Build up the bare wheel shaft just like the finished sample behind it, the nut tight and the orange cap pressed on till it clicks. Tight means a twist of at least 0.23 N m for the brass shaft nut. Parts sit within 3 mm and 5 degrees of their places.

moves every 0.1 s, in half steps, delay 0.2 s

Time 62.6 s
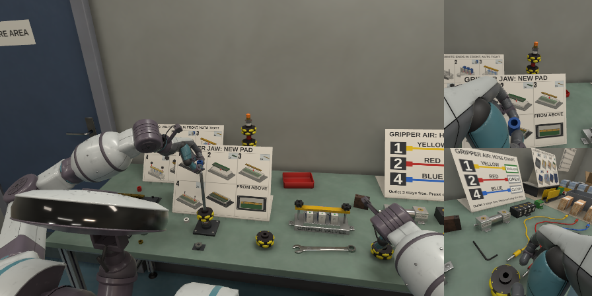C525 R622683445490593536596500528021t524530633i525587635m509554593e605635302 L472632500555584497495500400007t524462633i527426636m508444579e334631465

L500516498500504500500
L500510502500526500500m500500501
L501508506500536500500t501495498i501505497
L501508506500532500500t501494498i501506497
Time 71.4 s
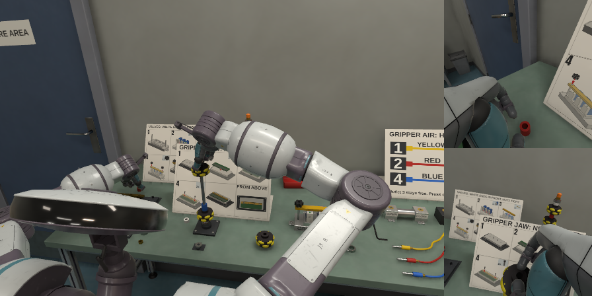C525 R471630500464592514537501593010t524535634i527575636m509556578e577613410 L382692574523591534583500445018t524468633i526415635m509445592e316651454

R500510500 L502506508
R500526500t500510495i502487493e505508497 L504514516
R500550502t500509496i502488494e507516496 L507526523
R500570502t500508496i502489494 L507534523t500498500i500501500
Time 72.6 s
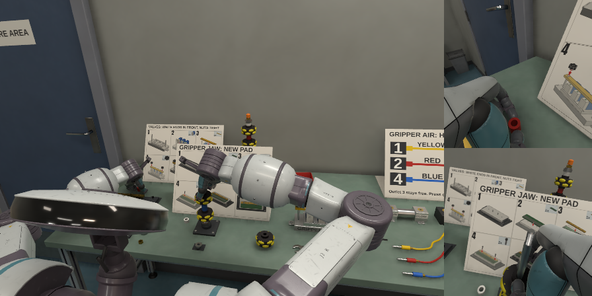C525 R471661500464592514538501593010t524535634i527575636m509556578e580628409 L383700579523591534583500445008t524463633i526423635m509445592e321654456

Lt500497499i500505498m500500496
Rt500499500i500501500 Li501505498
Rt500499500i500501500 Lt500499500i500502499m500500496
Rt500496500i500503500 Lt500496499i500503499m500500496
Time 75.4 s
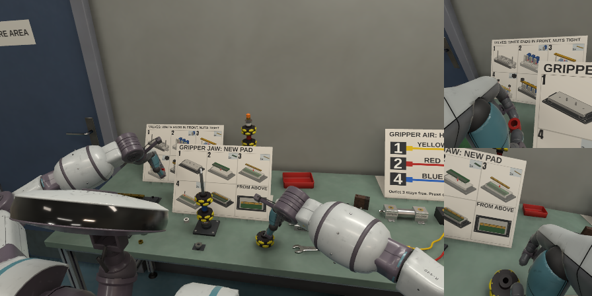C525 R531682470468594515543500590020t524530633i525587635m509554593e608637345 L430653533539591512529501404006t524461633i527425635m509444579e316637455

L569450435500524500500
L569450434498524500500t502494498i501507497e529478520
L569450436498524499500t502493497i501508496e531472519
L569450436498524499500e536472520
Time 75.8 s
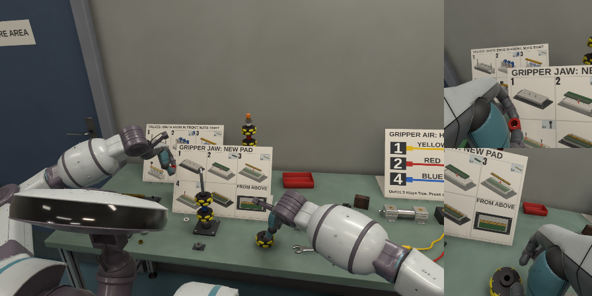C525 R531683470469594515543500590020t524530633i525587635m509554593e608638345 L446642519541591505511501401006t524461633i527425635m509444579e322633459

L567452437500522500500t501492497e540472521
L562458442500520500500
L549466456498516499500t501495499i501506498m500500499
L530478472498512499500t501496499i501505498
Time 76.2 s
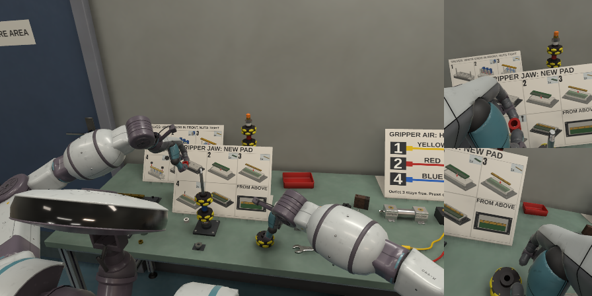C525 R531683470469594515543500590020t524530633i525587635m509554593e608638346 L460631505541591499495501400006t524461632i527425635m509444579e331627463

R498500500 L514488489t501495498i501506497
L503496497500502500500t501497499i501504498
Lm500500501
hold
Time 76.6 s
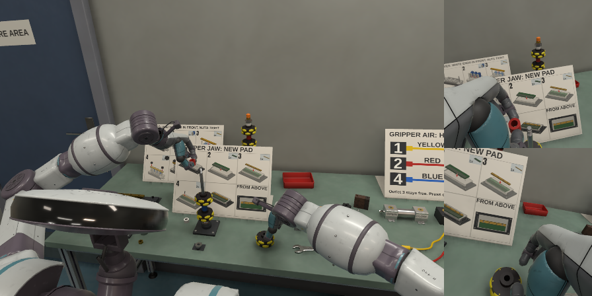C525 R531683470469594515543500590020t524530633i525587635m509554593e608638346 L464628501541591496490500401007t524462633i527425635m509444578e334626465

L504502499
L526506496
L546510495501500498500
L536512498
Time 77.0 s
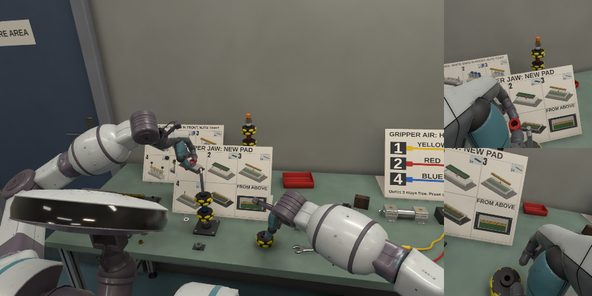C525 R531683470469594515543500590020t524530633i525587635m509554593e608638346 L466629501541591496489500401007t525462633i527425635m509444579e336626466

L512514499
L500516500500492500500
L498520500500484500500e502496501
L500524498500482500500
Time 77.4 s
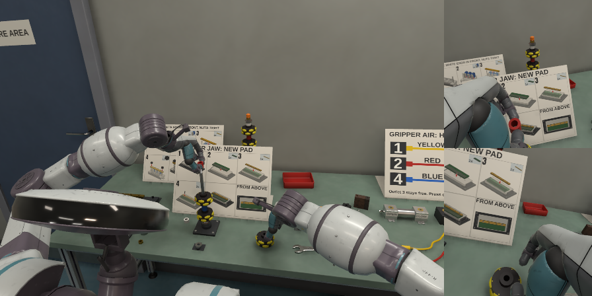C525 R531683470469594515543500590020t524530633i525587635m509554593e608638346 L471632500542591497492501400007t525462633i527425635m509444579e340627467

L501524496500486500500
L502516500500504500500
L499510504500526502500
L497508507500536500500t500496499
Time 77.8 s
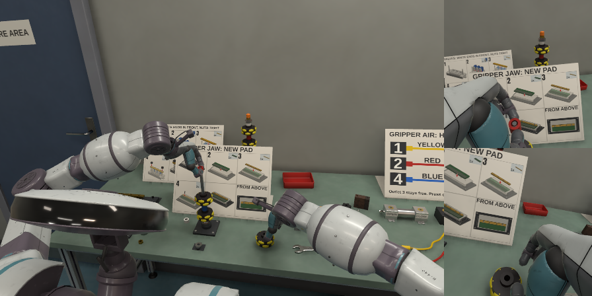C525 R531683470469594515543500590020t524530633i525587635m509554593e608638346 L472636500542591500499501400007t525462633i527425635m509444579e340628467

L499506506501532498500
L500508502502506500500t500495499i500505498e491502496
L500510498500480500500t501494498
L500506498500480500500t501495498
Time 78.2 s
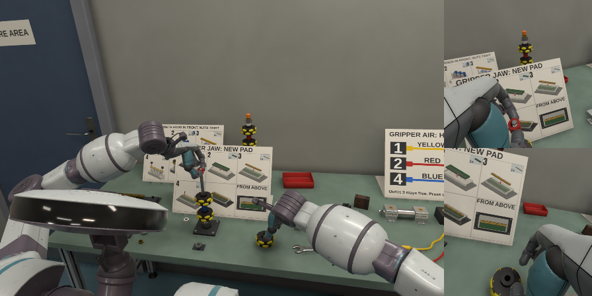C525 R531683470469594515543500590020t524530633i525587635m509554593e608638346 L471638501541591493481501402007t525462633i527425635m509444579e337631466

Li501503498
Lt500496499
hold
R498500500 L500502500
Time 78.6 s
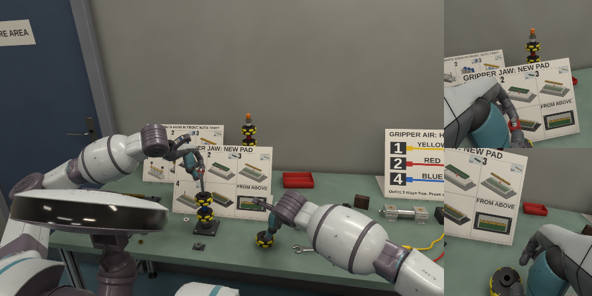C525 R531683470469594515543500590020t524530633i525587635m509554593e608638346 L471639501541591497490501401007t525462633i527425635m509444579e338630467

R493506506 L500512500t501494498i501506498
R486514510 L500524500
R480524513 L498546500t501493498
R479530515t500501500i500498500 L500564500
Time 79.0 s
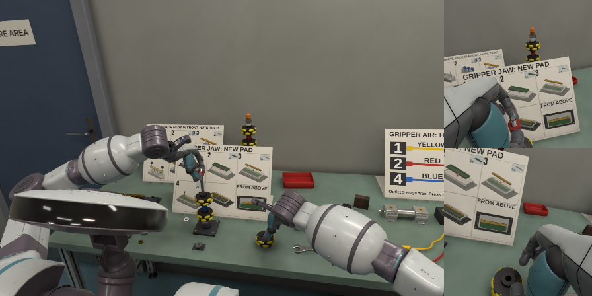C525 R529685471469594515543500590020t524530633i525587635m509554593e608638348 L471642500541591497490502401006t525461633i527425635m509444579e337632467

R486530511t500505500i500495500 L500570500e488530495
R495524505i500495500 L500564500
R500514498i501495500 L500544500
R500504498t500500501i501495500 L500526500t501495498
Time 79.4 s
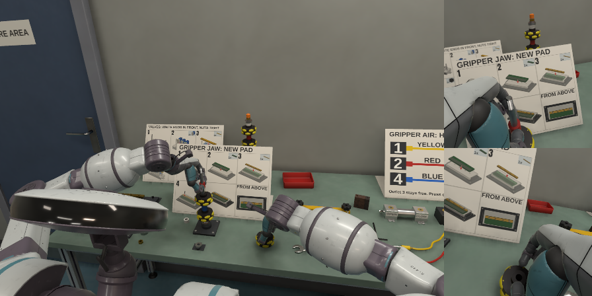C525 R526691473469594515543500590015t524533633i526582635m509554593e607641352 L471656500541591497490501401006t525461633i527425635m509444579e335638466

R500500500t500496500i501495500 L500512500t500498499i500502499
Ri500495500 Lt500501500i500499500
Ri500495500
Ri501495500 Lt500501500i500499500
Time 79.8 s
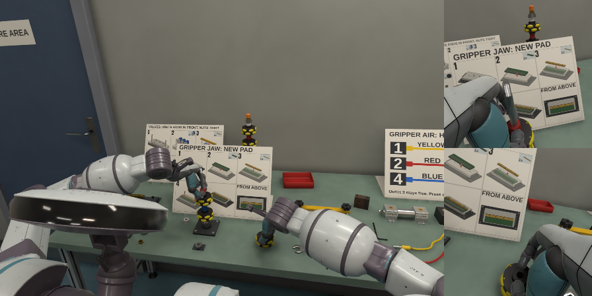C525 R526691473469594515543500590014t524531633i527577635m509554593e607641352 L471659500541591497490502401007t524462633i527424636m509444579e335641465

Ri500499500 Lt500501500
Rt500506499i501496498m500500498 Lt500504500i500497499
Rt501511497i502492495m500499496 Lt500507502i499492500m500501504
Rt501514495i502488493 Lt500507501i499493500m500500507
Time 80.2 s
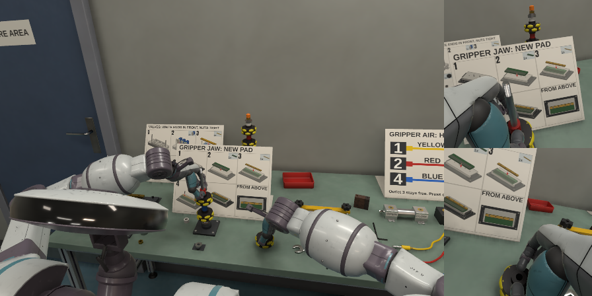C525 R526691473469594515543500590012t524531633i527574635m509554592e607641352 L471659500541591497490502401010t525464633i527423635m509444579e335641465

Rm500500496 Lt500504500i499497500m500500507
Rt500513495i502484492m500500496 Lt500499499m500500507
Rm500500496 Lt500497500m500501506
Rm500500496 L496500501t500499500i500499500m500501505
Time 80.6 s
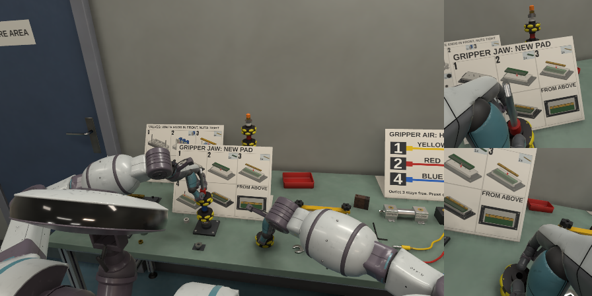C525 R526691473469594515543500590009t525535634i526575636m509553587e607641351 L471659500541591497490502401018t524469633i526416635m509445587e335641465

L486494501
R500500500m500500496 L470488503m500500502
R500488500 L447486508498506500500
R497468503500498500500e499484504 L428490515498512500500e429498461
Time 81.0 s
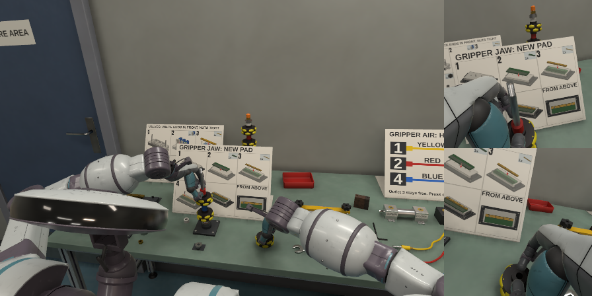C525 R526691473469594515543500590009t525535634i526575636m509553582e607641351 L468658501541591497490502401017t524468633i526416635m509446592e332640464

R487438507m500501498e498474517 L431510520500522500500e428504455
R476416510498498500500e495472530 L448532523500530500500
R465408516498498500500e489468548 L469548526500534502500
R456410525m500502499 L481554525500536502500
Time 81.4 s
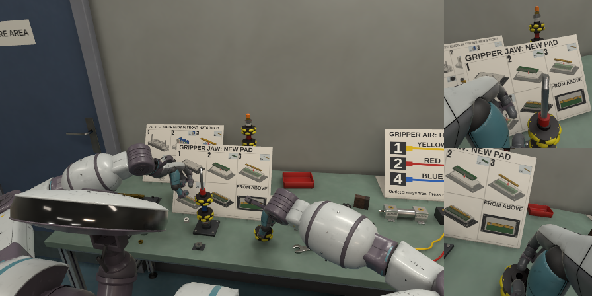C525 R524679474468594515542500591009t524535634i526575636m509554579e606636354 L454660504540591491474501403017t524468633i526416635m509446593e318642456

R451412528500498500500 L485556524500534502500
R445414529500496500500 L485556522500534500500
R441414528 L485554522500534500500
R439416529500498498500e468456575 L487554522500534502500e500518498
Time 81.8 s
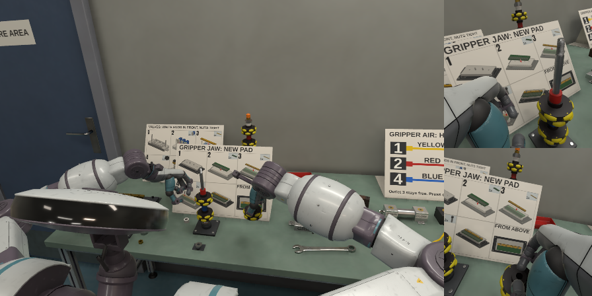C525 R513660480468594514541500591010t524535634i526575636m509556578e603630369 L451672509534592481449501414017t524468633i526416635m509446593e315648453

R439418531e466452572 L487556522500534502500e507522503
R441418530500498500500e463454568 L487554522500534502500
R441418530e460452565 L488554519502532501500
R441418530500498500500 L490546517502530500500
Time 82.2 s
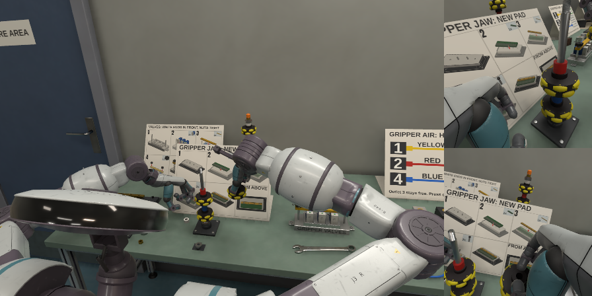C525 R500641486468594513539500592010t524535634i526575636m509556578e595620385 L447684513526593473429500430017t524468633i526416635m509446593e317653454

R443420528 L491534514500522500500
R447428527502498500500 L494526510500514502500
R459444520
R476464512 L500502500500502500500
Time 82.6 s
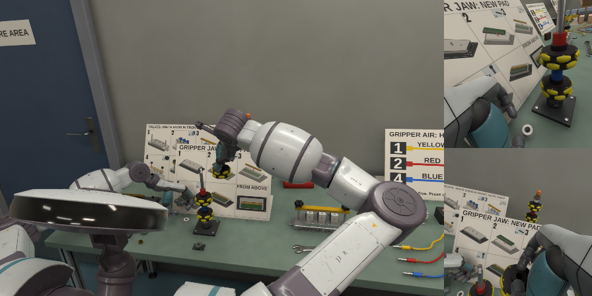C525 R488624493468594513538500592010t524535634i526575636m509556578e585610398 L445692516521593470418500443017t524468633i526416635m509446593e320657455

R491482504
hold
R500500500
hold
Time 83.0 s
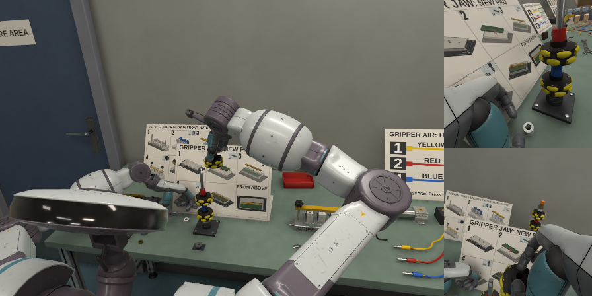C525 R485620495468594513538500592010t524535634i526575636m509556578e582607401 L445693516521593469417500444017t524468633i526416635m509446593e320657455

hold
hold
R470500511500498502500
R442502524501500504500e466490539
R436506525e462484540
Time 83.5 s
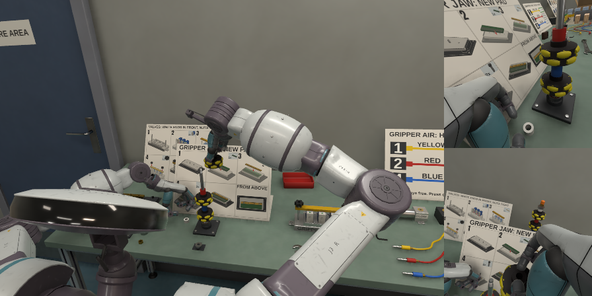C525 R484620495468594513538500593010t524535634i526575636m509556578e581607403 L445693516521593469417500444017t524468633i526416635m509446593e320657455

R449506520502500501500
R474506510
R495512503500502502500
R502516500500508502500
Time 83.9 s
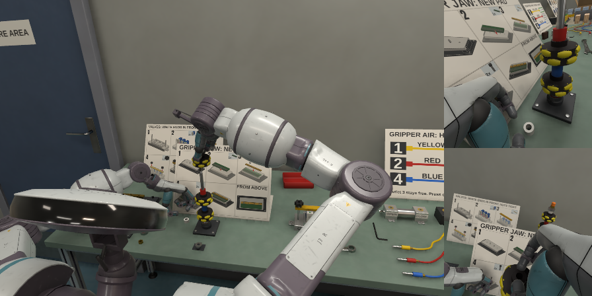C525 R471621500466593514537500593010t524535634i526575636m509556578e575605410 L444693516521593469417500444017t524468633i526416635m509446593e320657455

R500520498500514500500
R497522497500518500500
R497522497500514500500
R502518500500496498500
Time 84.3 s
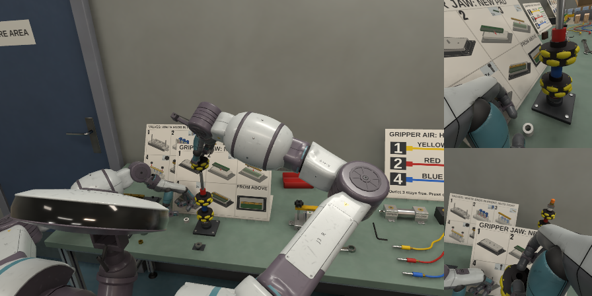C525 R472625500467593517544500590010t524535634i526575636m509556578e574606411 L445693516521593469417500444017t524468633i526416635m509446593e320657455

R503510505500474500500
R502508508500464500500
R501508506500468500500
R500508502500494502500
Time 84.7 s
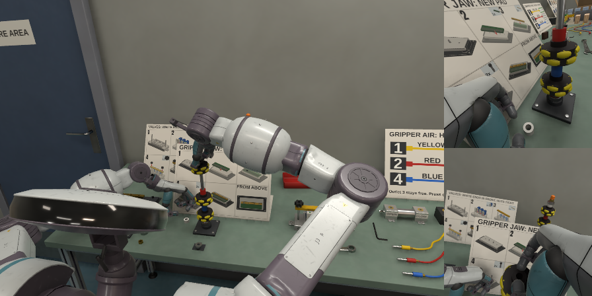C525 R472628500466593514537500593010t524535634i526575637m509556578e576610410 L445693516521593469417500444017t524468633i526416635m509446593e320657455

R500510498500520502500
R500506498502520500500
hold
hold
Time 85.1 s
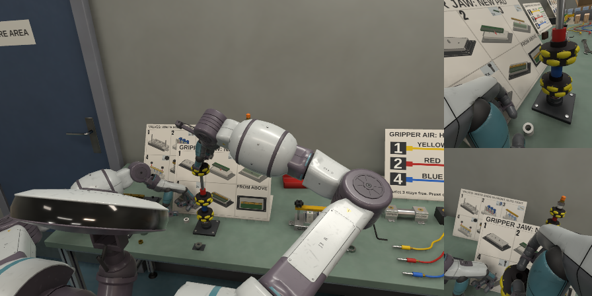C525 R471630500465593514537500593010t524535634i526575637m509556578e576611410 L445693516521593469417500444017t524468633i526416635m509446593e320657455

hold
R500516500t501511494i503486492 L505506495500508500500
R498532500t501510495i503487493e505508497 L512514489500518500500
R500554500t501509495 L519526485500524500500
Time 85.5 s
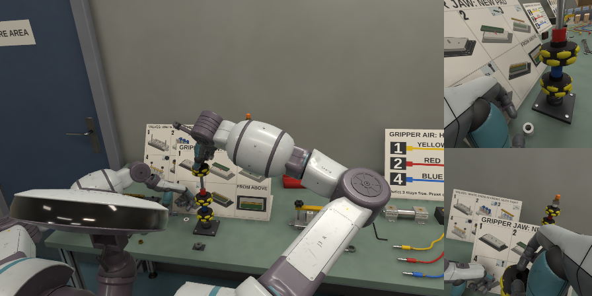C525 R472630500466593515538499592010t524535634i526575637m509556578e576611410 L445693516520593469417500445017t524468633i526416635m509446593e321658455

R500564500t501508496i502488494 L521532483500528500500t500498500i500502500
R500558502 L516534488500520502500t500495500i500505500
R500538500t500506497i501491496 L507530496500510500500
R498516500t500502499i501497499 L501516498i501505500
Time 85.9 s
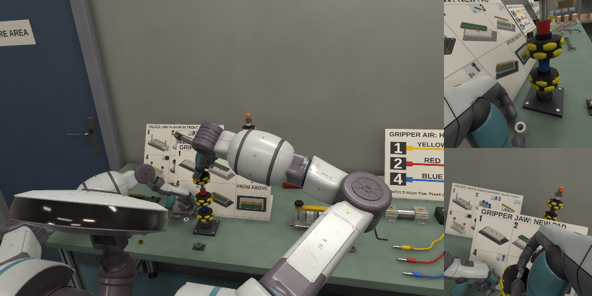C525 R472642500466593515538499592010t524535634i527575637m509556578e578616410 L449698512515593466408500461016t524467633i526417635m509446593e326662458

Rt499500500i501500500 L500508498i501505500
Rt500499500i500501500 Li500505500
Ri500501500 Lt500503501i500501500
Rt500498500i500501500 Lt500500499i500502499m500500499
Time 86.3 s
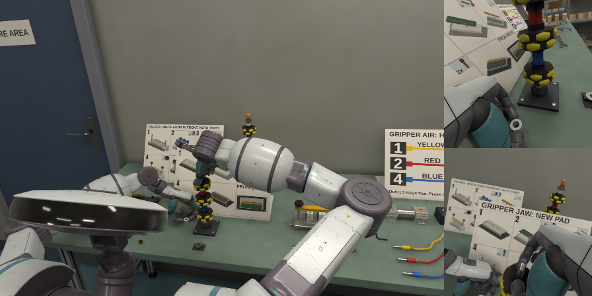C525 R472645500466593515538499593011t524535634i527576637m509556578e578617410 L449700512514593466407500463008t525463633i527423636m509446593e326663458

Rt500496500i500503500 Lt500496498i501504497m500501496
Rt501492501i499509499m500499504 Lt500493498i501507497
Rt500492499i498509498m500498509 Lm500500496
Rt500494499m500498509 Lt500493499i501507498m500500496
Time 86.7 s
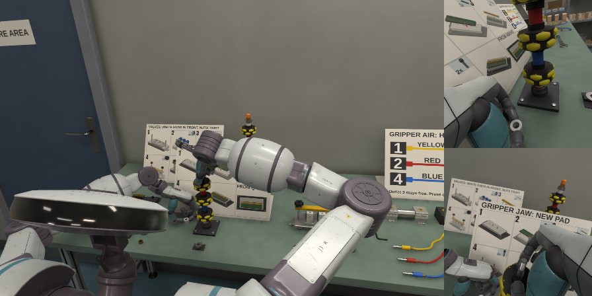C525 R471645500466593515538499593016t524531634i527578637m509556578e578618410 L449701512514593466407500463007t525463631i527425634m509446590e327663458

Rt500498498i499501499m500500509 Lm500500496
Rt500503500 Lm500500496
R502500500t500501500i500503500m500500504 Lt500492498i501508497m500500496
R513494495t500501500 Lm500500496
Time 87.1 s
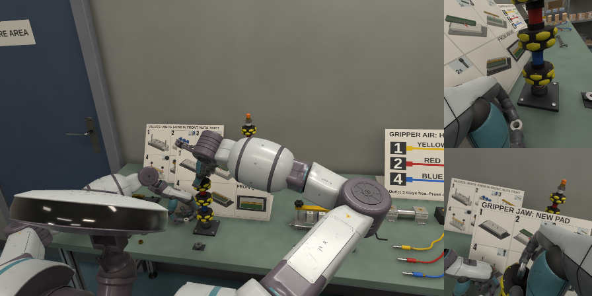C525 R471645500466593515538499593025t524525633i525586635m509554590e578618410 L449701512514593466407500463006t524462632i527426635m509446585e326663458

R530488489t500501500
R554478477 Lm500499497
R577472468498504500500 L500504500500498500500
R588476457498508500500e552492424 L500492500500494500500
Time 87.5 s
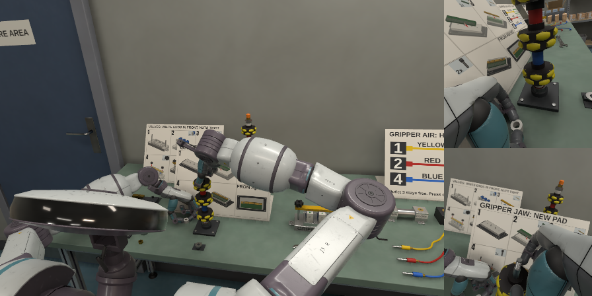C525 R476644498466593515538499593024t524527633i525589635m509554593e583618404 L449701512514593466407500463006t524462632i527426635m509446581e326663458

R591482450498512499500 L500472500500488500500t501492498m500499499
R590488444498518499500 L499438496500478500500t501493498i501507497e478462495
R587494442498520499500 L498412492500468500500t502496499i501504498e470448493
R585496443497520497500 L499402488500464500500e469448491
